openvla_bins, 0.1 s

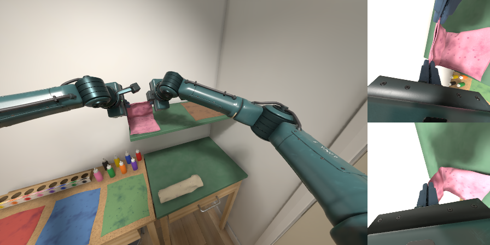R -141 -95 548, -50 9 86, 20 98 2, 2. L -240 -74 516, -7 0 100, 20 98 1, 3. Base. Head -12 30. Camera 1461, 0 -87 -50

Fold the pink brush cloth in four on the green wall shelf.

131 134 125 131 128 129 0 130 134 125 132 127 130 0 128 128 128 128 128
